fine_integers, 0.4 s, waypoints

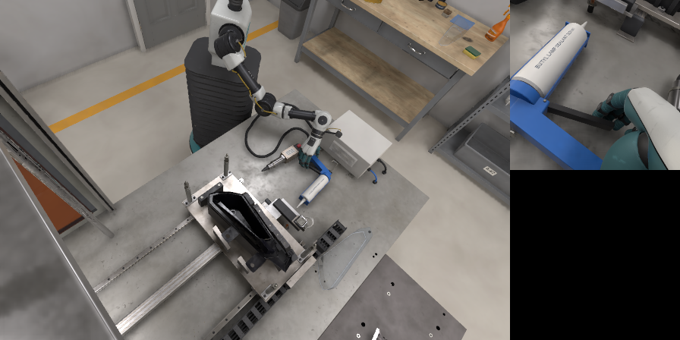R 561 -470 29, 27 -11 -96, -53 -85 -6, 77, tips 15 1 124, 21 92 125, 4 94 125, -12 94 122, -28 85 109. Base. Camera 291 -1285 1182, 0 51 -86, 97 19 11
56065,-47003,2926,29579,-8572,4622,7689,1539,105,12427,2062,9225,12530,398,9364,12505,-1219,9381,12167,-2766,8523,10937,0,0,0

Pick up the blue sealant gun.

56078,-47004,2928,29580,-8572,4622,6943,1540,541,12424,2163,9011,12523,398,9264,12505,-1216,8561,12165,-2753,7806,10948,11,2,-5
